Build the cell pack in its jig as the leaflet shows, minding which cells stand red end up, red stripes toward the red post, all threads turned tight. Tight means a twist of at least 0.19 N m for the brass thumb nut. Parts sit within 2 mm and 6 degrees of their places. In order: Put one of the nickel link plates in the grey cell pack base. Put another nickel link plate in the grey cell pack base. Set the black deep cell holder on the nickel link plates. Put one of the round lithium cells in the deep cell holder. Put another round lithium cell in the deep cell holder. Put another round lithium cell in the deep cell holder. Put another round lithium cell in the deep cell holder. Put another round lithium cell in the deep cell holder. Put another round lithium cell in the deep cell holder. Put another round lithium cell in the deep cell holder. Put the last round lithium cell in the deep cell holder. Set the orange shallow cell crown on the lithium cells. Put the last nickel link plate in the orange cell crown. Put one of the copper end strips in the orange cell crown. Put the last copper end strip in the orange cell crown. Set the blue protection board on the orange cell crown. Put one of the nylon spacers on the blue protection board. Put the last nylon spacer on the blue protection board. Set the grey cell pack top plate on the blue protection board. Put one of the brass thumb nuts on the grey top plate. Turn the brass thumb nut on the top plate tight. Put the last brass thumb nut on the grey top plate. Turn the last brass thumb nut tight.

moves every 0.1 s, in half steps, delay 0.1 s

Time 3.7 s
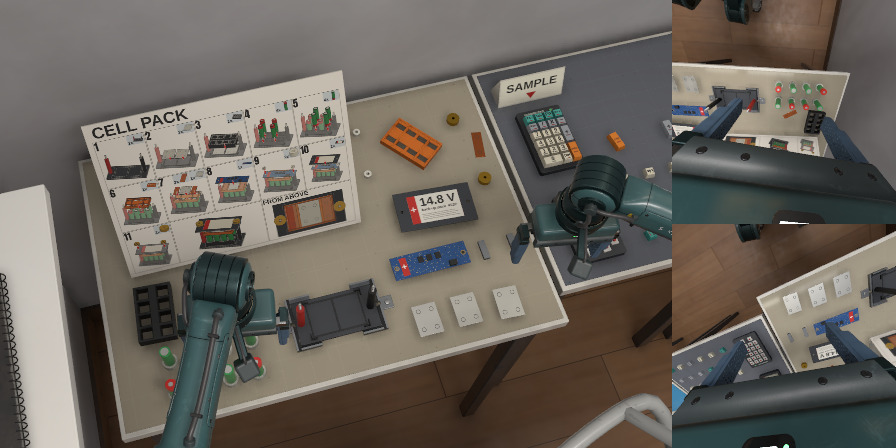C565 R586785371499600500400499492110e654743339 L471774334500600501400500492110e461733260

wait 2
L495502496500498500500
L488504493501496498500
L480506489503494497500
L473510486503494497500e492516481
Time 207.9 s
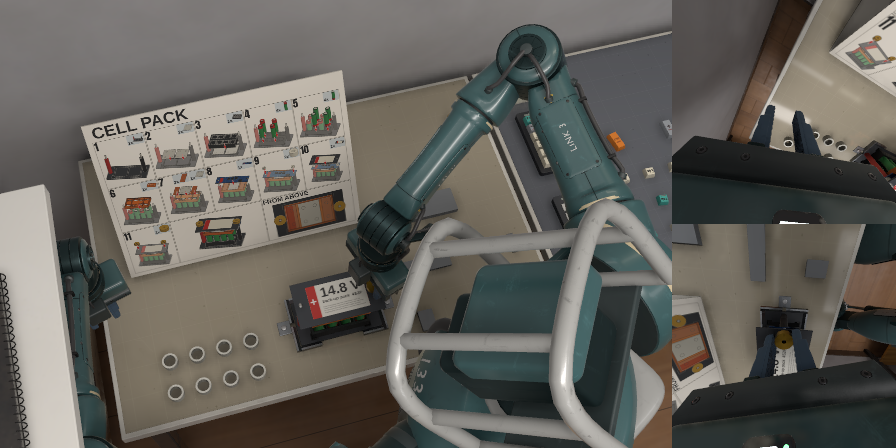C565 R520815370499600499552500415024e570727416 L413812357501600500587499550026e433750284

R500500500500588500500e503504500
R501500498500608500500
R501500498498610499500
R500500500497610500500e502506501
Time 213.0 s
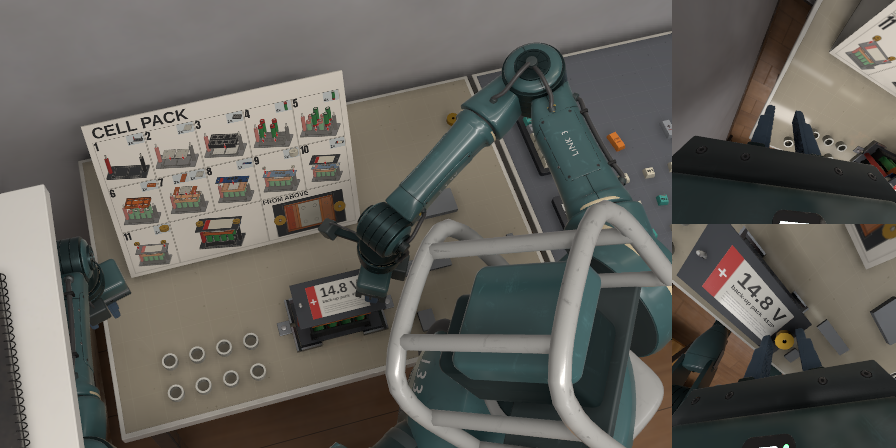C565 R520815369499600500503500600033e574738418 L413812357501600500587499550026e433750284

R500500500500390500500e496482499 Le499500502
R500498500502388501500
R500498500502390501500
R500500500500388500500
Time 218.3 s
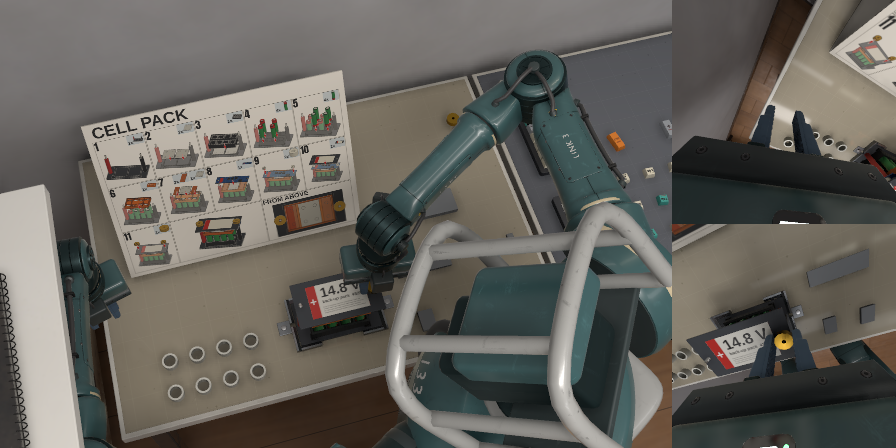C565 R520815370499600499600501495024e576745418 L413812357501600501587499550026e432751284

R500500500500604500500e507514501
R500500500500566500500
hold
R501500498500504500500
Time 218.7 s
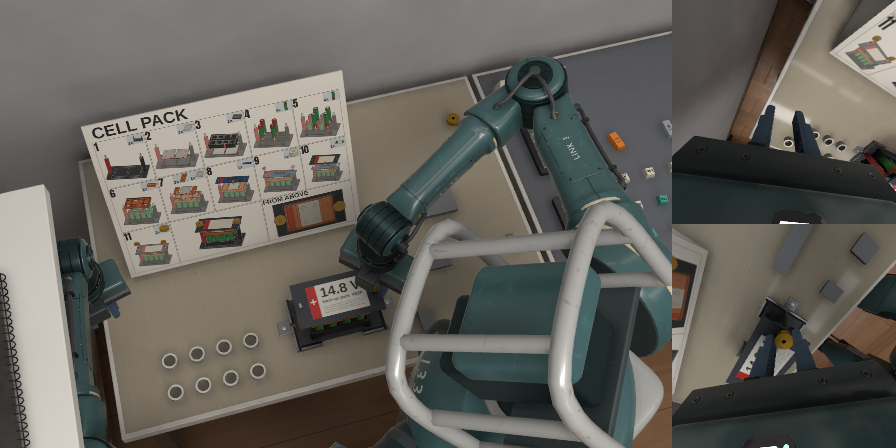C565 R520815370499600499586500449024e577747418 L413812357501600500587499550026e433750284

hold
hold
R500500500500500500510
R500500500500500500508
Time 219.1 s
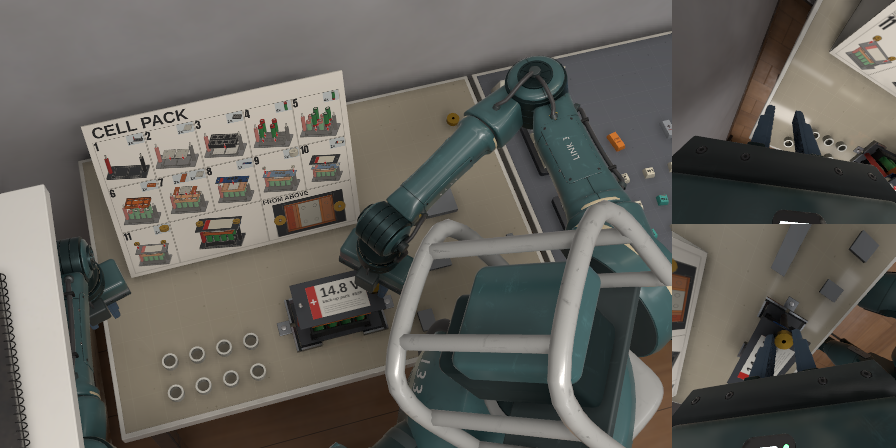C565 R520815370499600499585500448025e577747418 L413812357501600500587499550026e433750284

hold
hold
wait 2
R501500498500492500500
R501500498500454500500
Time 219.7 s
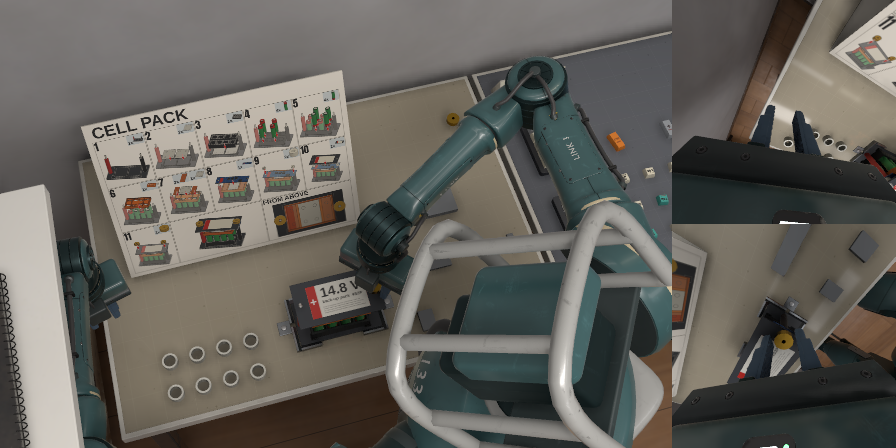C565 R520815369499600499587500450032e577747418 L413812357501600500587499550026e433750284

R500500500500412500500
R500500500500394500500e494482501
R500500500500390500500
R497500500500390500500
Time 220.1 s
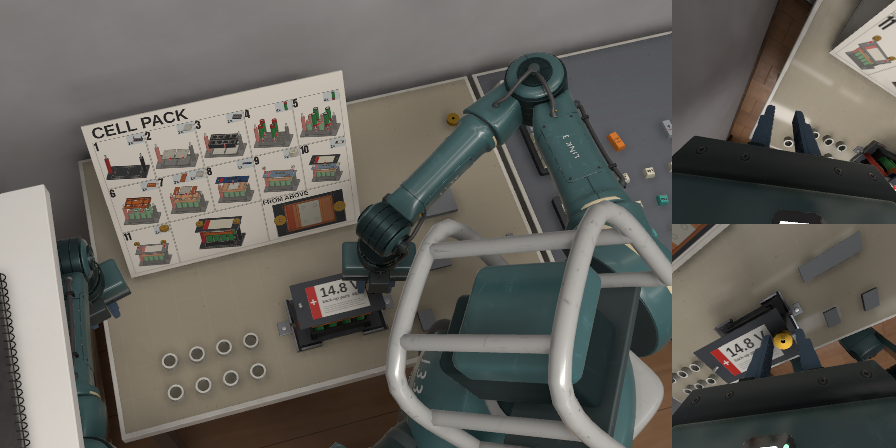C565 R520815369499600499598501519032e576744418 L413812357501600501587499550026e433750284

R500500500500390500500e494482501
R500500500502390501500
R500500500502390501500
R499500502500390500500e494480501
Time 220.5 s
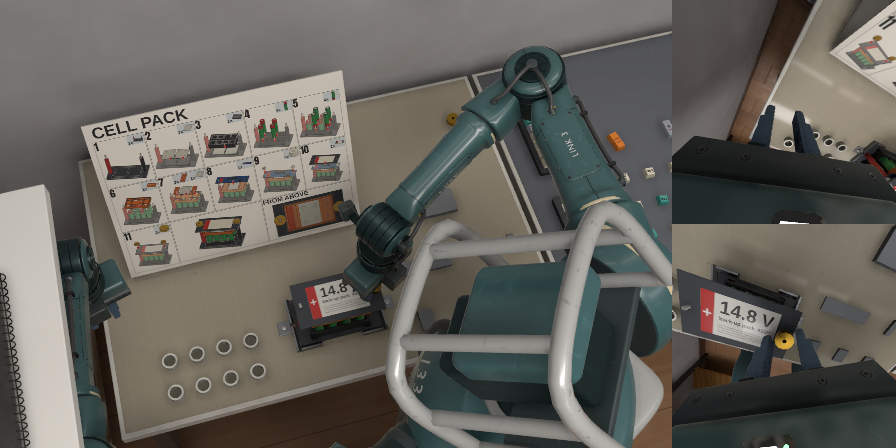C565 R520815369499600500552501585032e574740418 L413812357501600500587499550026e433750284

R500500500500390500500
R500498500500390500500
R500498500500390500500
R500500500502388501500e497484500
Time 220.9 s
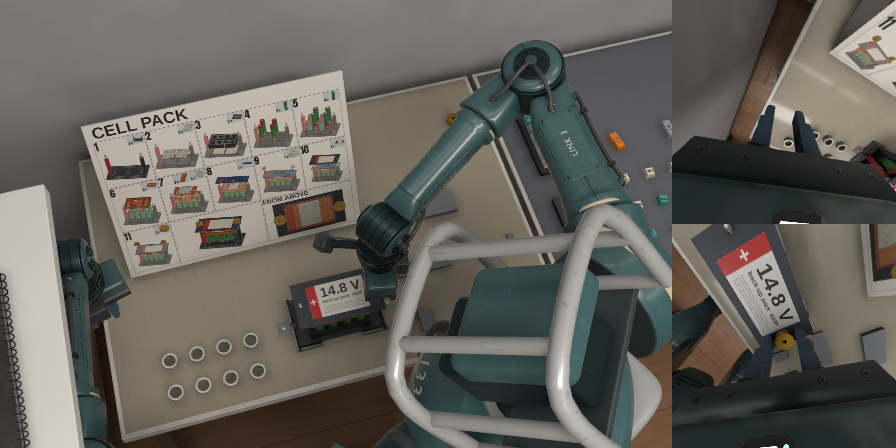C565 R520815369499600500473500596032e573737418 L413812357501600501587499550026e432751284

R500500500500390503500
R500500500500390500500
R500502500500390500500
R499500502502390501500e493482497
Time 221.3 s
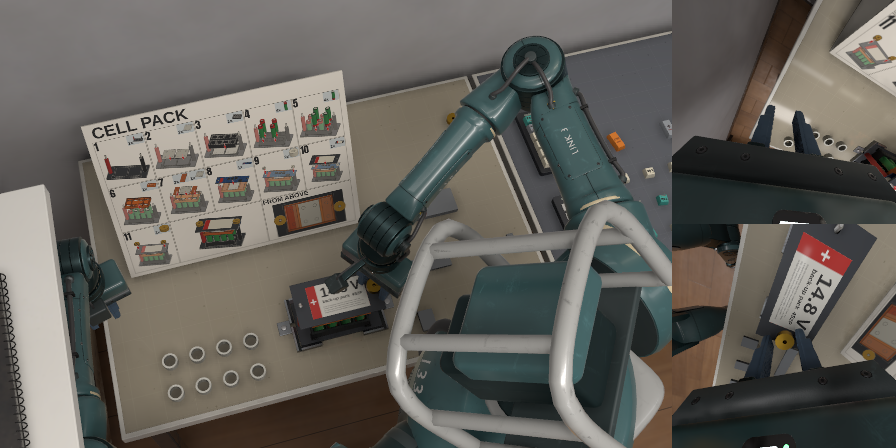C565 R520815369499600499411499546032e573735417 L413812357501600500587499550026e433750284

R500500500502390501500
R500500500500388500500
R500500500500388500500
R500500500502388501500
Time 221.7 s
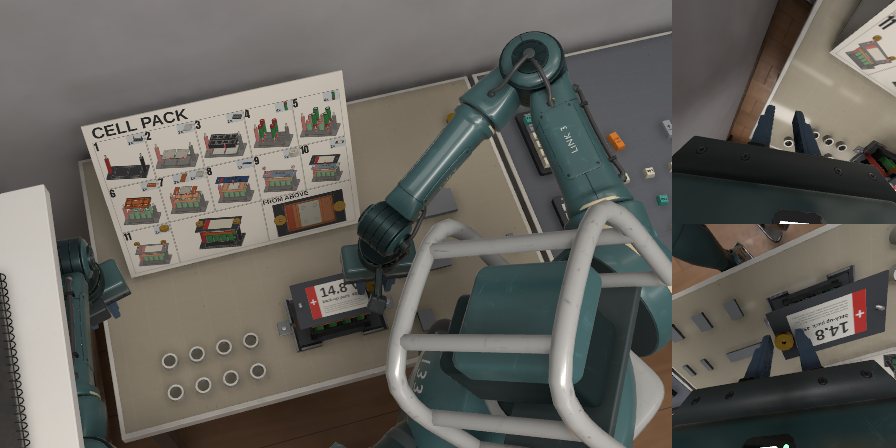C565 R520815370498600499406498466032e572732417 L413812357501600500587499550026e433750284

R501500498502390501500
R500500500501390498500e494486498
R500500500501390498500
R500500500502388501500
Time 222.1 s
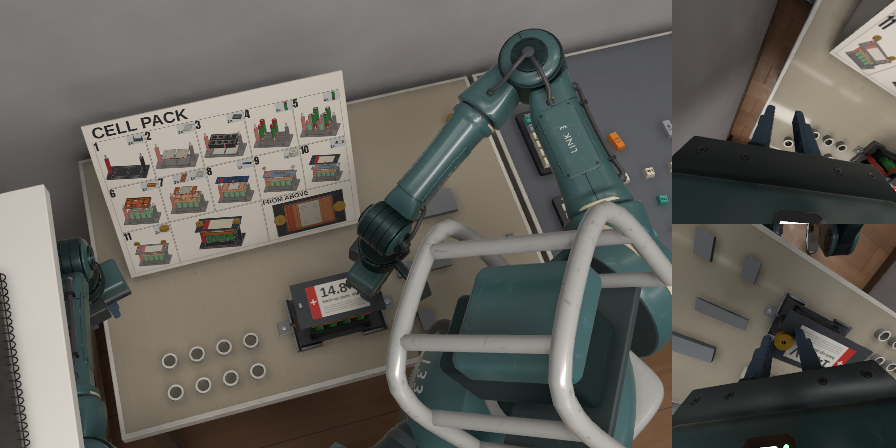C565 R520815369499600499461499408032e571730416 L413812357501600500587499550026e433751284

R500498500502390501500e493484497
R500500500500388500500
R500500500500398500500
R500500500500434500500
